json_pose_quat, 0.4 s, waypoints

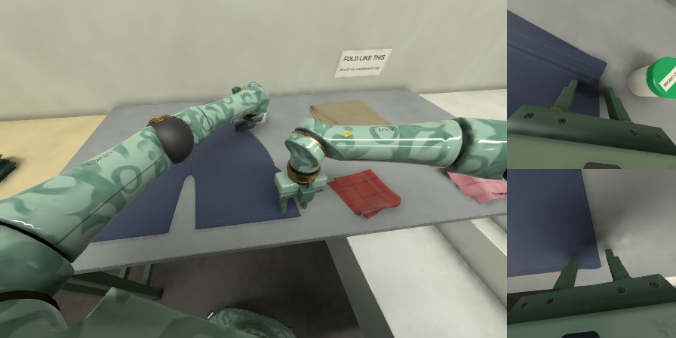R 435 -31 858, -9 -4 -100, 45 -89 -1, 51. L 758 212 858, 43 35 -83, 62 -79 -1, 52. Base. Head 14 49. Camera 183 19 1276, 64 16 -75, 25 -97 0
{"right": {"position": [0.435, -0.031, 0.858], "rotation": [0.008, 0.971, 0.234, -0.049], "gripper": 0.051}, "left": {"position": [0.758, 0.212, 0.858], "rotation": [0.098, -0.906, -0.311, -0.271], "gripper": 0.052}, "base": [0.000, 0.000, 0.000], "head": [0.249, 0.849]}

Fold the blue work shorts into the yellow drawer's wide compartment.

{"right": {"position": [0.435, -0.031, 0.851]}, "left": {"position": [0.757, 0.212, 0.851]}, "head": [0.247, 0.849]}
